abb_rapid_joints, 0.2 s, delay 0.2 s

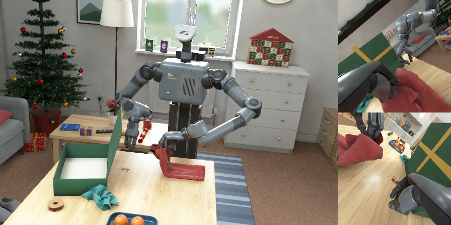R joints -12 42 -31 136 3 -71 43, 438 -186 72, 0 0 -100, 100 8 0, 5, tips 17 36 124, 24 58 125, 6 58 125, -14 58 121. L joints 49 59 -70 95 -49 36 102, 512 16 132, 2 -34 -94, -9 94 -34, 0, tips 17 -41 122, 24 -58 125, 6 -57 124, -13 -52 121. Torso joints 663. Base. Camera 2102 381 917, -92 -21 -34, -25 97 7
T_ROB_R: MoveAbsJ [-12.2,41.6,-31.0,136.0,2.5,-71.2,43.1], vmax, fine, tool0;
T_ROB_R: g_MoveTo 5.3;
T_ROB_R: Set_thumb [16.9,36.2,123.8];
T_ROB_R: Set_index [24.5,58.0,124.8];
T_ROB_R: Set_middle [5.6,57.9,124.7];
T_ROB_R: Set_ring [-13.6,58.3,121.2];
T_ROB_L: MoveAbsJ [48.9,59.0,-69.8,95.0,-48.8,36.4,102.4], vmax, fine, tool0;
T_ROB_L: g_MoveTo 0.3;
T_ROB_L: Set_thumb [17.2,-40.9,121.6];
T_ROB_L: Set_index [24.5,-58.0,124.7];
T_ROB_L: Set_middle [5.6,-57.4,124.2];
T_ROB_L: Set_ring [-13.0,-52.1,120.7];
Set_torso [663.4];
Set_base [0.0,0.0,0.0];

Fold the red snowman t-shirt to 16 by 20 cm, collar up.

T_ROB_R: MoveAbsJ [-12.2,41.6,-31.1,136.1,2.4,-71.2,43.2], vmax, fine, tool0;
T_ROB_R: g_MoveTo 5.0;
T_ROB_R: Set_thumb [17.0,36.2,123.9];
T_ROB_R: Set_index [24.4,57.8,125.2];
T_ROB_R: Set_middle [5.6,57.8,124.7];
T_ROB_R: Set_ring [-13.7,58.9,121.2];
T_ROB_L: MoveAbsJ [38.0,62.9,-61.4,95.7,-40.3,41.2,89.4], vmax, fine, tool0;
T_ROB_L: g_MoveTo 0.0;
T_ROB_L: Set_thumb [20.5,-64.7,110.4];
T_ROB_L: Set_index [22.5,-39.8,116.7];
T_ROB_L: Set_middle [5.6,-49.6,120.8];
T_ROB_L: Set_ring [-13.2,-51.8,120.6];
